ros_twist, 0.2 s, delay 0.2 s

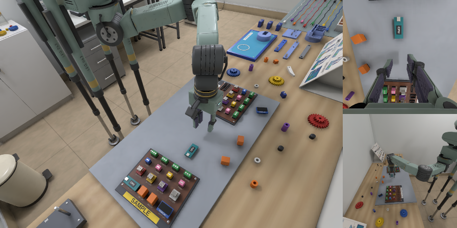R 745 -106 77, 0 0 -100, -100 1 0, 36. Base. Camera 931 -441 570, -47 47 -75, 78 61 -10

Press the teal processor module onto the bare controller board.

twist: {linear: {x: 0.002, y: -0.131, z: -0.013}, angular: {x: 0.02, y: -0.02, z: 0.05}}
gripper: {position: 0.036}
cmd_vel: {linear: {x: 0.000, y: 0.000}, angular: {z: 0.00}}
